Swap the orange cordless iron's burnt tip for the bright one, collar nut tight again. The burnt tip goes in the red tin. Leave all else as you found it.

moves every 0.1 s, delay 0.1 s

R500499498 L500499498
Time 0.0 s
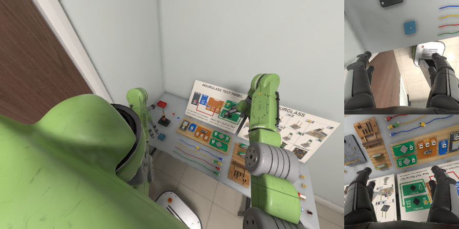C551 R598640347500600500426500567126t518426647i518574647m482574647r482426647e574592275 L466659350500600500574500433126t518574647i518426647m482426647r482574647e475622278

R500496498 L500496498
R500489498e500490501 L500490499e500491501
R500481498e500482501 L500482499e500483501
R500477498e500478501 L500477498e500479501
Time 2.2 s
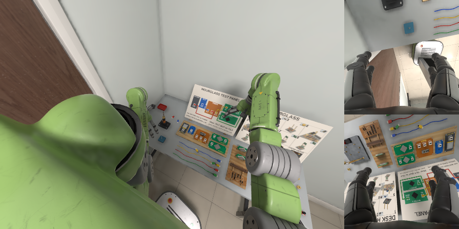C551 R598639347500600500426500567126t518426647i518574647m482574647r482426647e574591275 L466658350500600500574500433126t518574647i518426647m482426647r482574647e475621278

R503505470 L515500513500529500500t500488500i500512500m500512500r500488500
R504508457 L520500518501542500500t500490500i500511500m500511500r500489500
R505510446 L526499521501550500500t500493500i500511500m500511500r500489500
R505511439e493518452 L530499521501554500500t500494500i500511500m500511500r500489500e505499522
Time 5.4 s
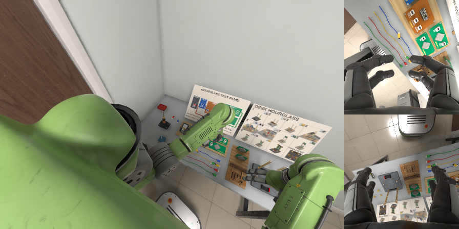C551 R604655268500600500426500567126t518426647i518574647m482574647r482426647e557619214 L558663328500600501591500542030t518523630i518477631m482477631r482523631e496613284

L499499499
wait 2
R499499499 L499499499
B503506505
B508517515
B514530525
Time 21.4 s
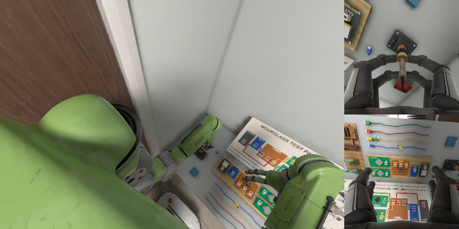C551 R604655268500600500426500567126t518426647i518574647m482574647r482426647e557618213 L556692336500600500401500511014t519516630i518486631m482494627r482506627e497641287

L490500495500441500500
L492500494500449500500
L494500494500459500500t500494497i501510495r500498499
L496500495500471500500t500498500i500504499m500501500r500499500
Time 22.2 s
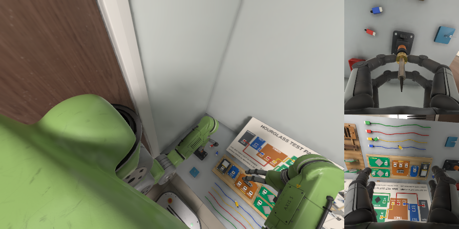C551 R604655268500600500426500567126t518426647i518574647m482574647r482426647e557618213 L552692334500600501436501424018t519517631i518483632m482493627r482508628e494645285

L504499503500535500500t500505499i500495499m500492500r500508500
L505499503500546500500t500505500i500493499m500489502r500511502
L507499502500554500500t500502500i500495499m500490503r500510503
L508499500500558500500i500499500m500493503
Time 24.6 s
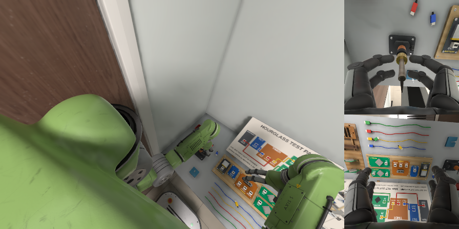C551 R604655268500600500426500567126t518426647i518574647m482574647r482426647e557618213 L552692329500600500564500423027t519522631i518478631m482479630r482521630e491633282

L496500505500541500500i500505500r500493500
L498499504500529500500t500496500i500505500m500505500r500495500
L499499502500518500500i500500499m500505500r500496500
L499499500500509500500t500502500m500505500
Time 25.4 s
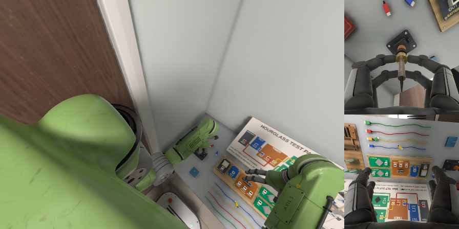C551 R604655268500600500426500567126t518426647i518574647m482574647r482426647e557618213 L551692331500600500510500401016t519516629i518484630m482489628r482510628e491631282

L500499499500498500500t499492497i500514494m500507497r500493497
L500499497501486500500i500514494
L501499494501471500500r500495498
L503500492500456500500m500505498
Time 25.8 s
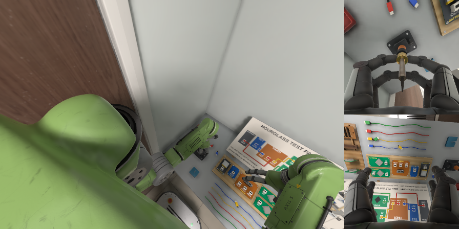C551 R604655268500600500426500567126t518426647i518574647m482574647r482426647e557618213 L551692330500600501524501403014t518515630i518485631m482493627r482506626e491631282

L504500492500445500500
L506500492500440500500
L508500494500439499500
L508500496500440499500
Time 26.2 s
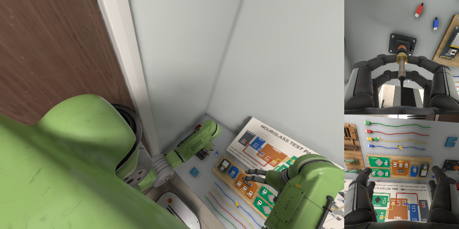C551 R604655268500600500426500567126t518426647i518574647m482574647r482426647e557618213 L553692328500600500587501450014t518515630i518485631m482493627r482506627e492634282

L509500498500440500500
L509500500500439500500
L509500502500439499500
L508500504500440499500
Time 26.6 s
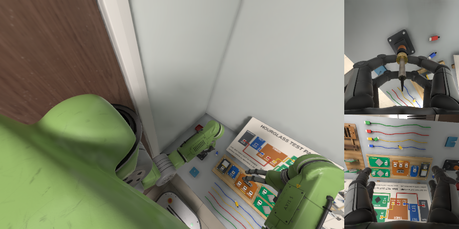C551 R604655268500600500426500567126t518426647i518574647m482574647r482426647e557618213 L557692327500600501593500536014t518515630i518485631m482493627r482506627e494637283

L506500506500440500500
L504500507500439500500
L503500508500439499500
L500500509500440499500
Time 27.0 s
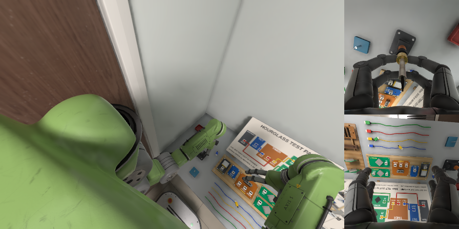C551 R604655268500600500426500567126t518426647i518574647m482574647r482426647e557618213 L560692330500600500531500595014t518515630i518485631m482493627r482506627e497639285

L498500509500440500500t501492496i499514493
L496500508500440500500i499514492
L494500507500439500500i499514493
L492500506500439500500i499514493
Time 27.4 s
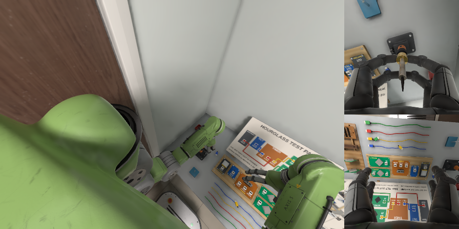C551 R604655268500600500426500567126t518426647i518574647m482574647r482426647e557618213 L559692334500600500446500584014t519515630i518485631m482493627r482506627e499641287

L491500504500440500500i499514493
L490500502501440500500i499514493
L489500500501439500500i499514493
L489500498500439499500t500493496i499514493
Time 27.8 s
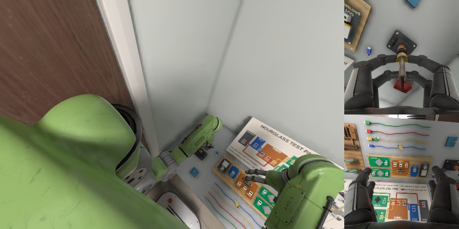C551 R604655268500600500426500567126t518426647i518574647m482574647r482426647e557618213 L556692336500600500401500511014t519515630i518485631m482493627r482506627e498643288

L490500496500441499500i499514493
L492500495500449500500i499514493r500495498
L494500495500459500500t500495497i499511494m500504498r500496498
L496500496500472500500t500498499i500504498m500501499r500499499
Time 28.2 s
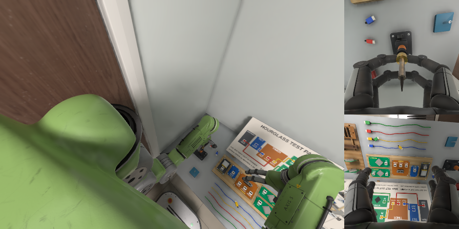C551 R604655268500600500426500567126t518426647i518574647m482574647r482426647e557618213 L553692335500600500423500436014t519515630i518485631m482493627r482506627e495646286

L497500497500483500500t500501500i500499500m500499500r500501500
L499500498500497500500i500499500r500502500
L501500500500510501500t500502500i500499500m500498500r500502500
L502500502500523501500t500503500i500498500m500497500r500503500
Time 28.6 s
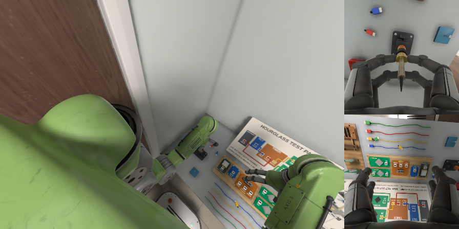C551 R604655268500600500426500567126t518426647i518574647m482574647r482426647e557618213 L552692334500600500435500424017t519516630i518483631m482492627r482507627e494646286

L504499503500534500500t500506500i500495500m500492501r500508501
L506499503500546499500i500493499m500489502r500511502
L507499502500554500500t500502500i500496499m500490502r500511502
L508499501501558500500i500499499m500493502r500507502
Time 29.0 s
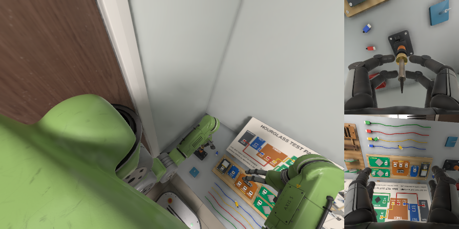C551 R604655268500600500426500567126t518426647i518574647m482574647r482426647e557618213 L554692336500600500405500470028t519522630i518478631m482484629r482515628e496645287

L509499499501559500500i500501500r500504502
L508499497500559500500
L507499495500559500500
L506500494500559500500r500501500
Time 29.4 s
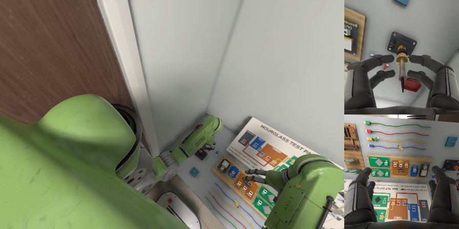C551 R604655268500600500426500567126t518426647i518574647m482574647r482426647e557618213 L558692335500600500415500553027t519521630i518478630m482479630r482521630e498643288

L505500492500559500500
L503499491500559500500
L501499490500558500500
L499499490500558500500
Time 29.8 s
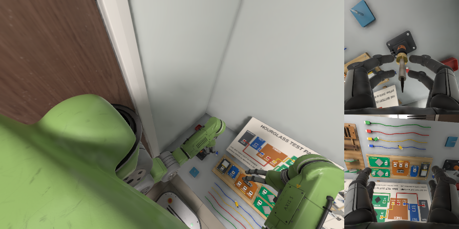C551 R604655268500600500426500567126t518426647i518574647m482574647r482426647e557618213 L560692332500600500486500599027t519521630i518478630m482479630r482521630e499641287

L497499491500559500500
L495500492500559500500
L494500492500559500500
L492499493500559500500
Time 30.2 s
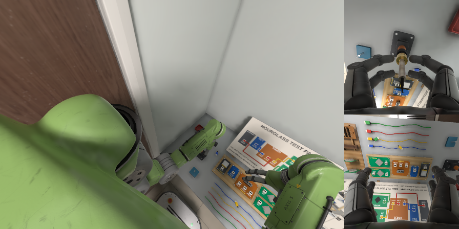C551 R604655268500600500426500567126t518426647i518574647m482574647r482426647e557618213 L559692329500600500566500575027t519521630i518478630m482479630r482521630e497640285

L491499495500559500500
L490500498500558500500
L491500499500559500500
L491500501500559500500
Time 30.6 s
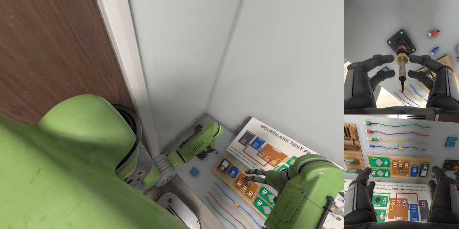C551 R604655268500600500426500567126t518426647i518574647m482574647r482426647e557618213 L556692327500600500600500499027t519521630i518478630m482479630r482521630e493638283

L491499503500559500500
L491499504500559500500
L493499506500557500500t499498500i500503500m500502500r500497500
L495500506500550500500t499492500i500508500m500508500r500492500
